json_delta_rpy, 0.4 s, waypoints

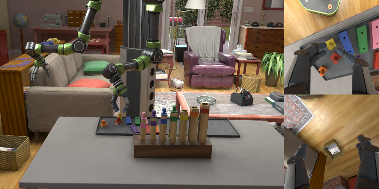R 274 -600 114, 0 0 -100, 100 0 0, 126, tips 0 -75 146, 12 74 147, -12 74 147. L 382 198 73, 0 0 -100, -10 99 0, 26, tips 0 22 145, 12 -21 146, -12 -21 146. Base. Camera 1790 1198 722, -81 -49 -31, -53 85 3

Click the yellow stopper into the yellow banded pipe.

{"right": {"position": {"x": 0.0, "y": 0.2, "z": 0.0}, "rotation": {"roll": -0.1, "pitch": -0.1, "yaw": 0.0}}, "left": {"position": {"x": 4.2, "y": 1.3, "z": -29.4}, "rotation": {"roll": -0.1, "pitch": -0.2, "yaw": 0.1}, "grip": 0.21, "thumb": {"thumb_x": 0.0, "thumb_y": -0.1, "thumb_z": 0.0}, "index": {"index_x": 0.0, "index_y": -0.1, "index_z": -0.1}, "middle": {"middle_x": 0.0, "middle_y": 0.1, "middle_z": 0.1}}, "base": {"forward": 0.0, "left": -0.1, "turn_left": 0.0}}
